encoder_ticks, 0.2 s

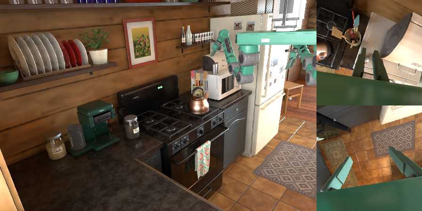R joints -24 36 66 13 138 143 -112, 545 63 335, -3 24 -97, 99 -9 -5, 104. L joints 49 13 79 48 95 152 -34, 309 710 448, 1 51 -86, 100 2 2, 19. Torso joints 591. Base. Camera -1701 -371 816, 69 63 -36, 65 -75 -8
1780,2456,2800,2200,3620,3676,776,104,2602,2198,2947,2596,3128,3777,1657,19,591,0,0,2048

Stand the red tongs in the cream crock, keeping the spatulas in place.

1780,2457,2799,2200,3619,3676,776,104,2681,2266,2962,2462,3083,3845,1616,19,591,0,0,2048
